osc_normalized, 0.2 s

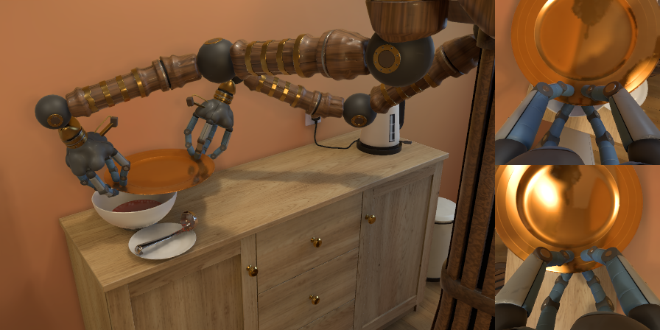R 750 260 962, 10 48 -87, 64 -70 -31, 28, tips 0 -23 179, 23 -1 179, 0 25 180, -25 1 180. L 747 564 962, 10 -48 -87, -65 -70 31, 28, tips 0 23 179, 23 1 179, -1 -24 180, -24 0 179. Camera -401 1090 1526, 68 -61 -40, -68 -73 -3

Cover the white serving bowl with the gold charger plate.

[0.090, 0.220, -0.020, 0.001, -0.006, 0.064, 0.86, 0.000, 0.000, 0.000, -0.003, 0.006, 0.001, 0.000, -0.006, -0.003, 0.000, 0.000, 0.000, 0.016, 0.220, -0.018, -0.003, -0.004, 0.067, 0.87, 0.000, 0.000, 0.000, 0.000, 0.000, 0.000, 0.007, 0.001, -0.007, 0.006, 0.001, -0.007]
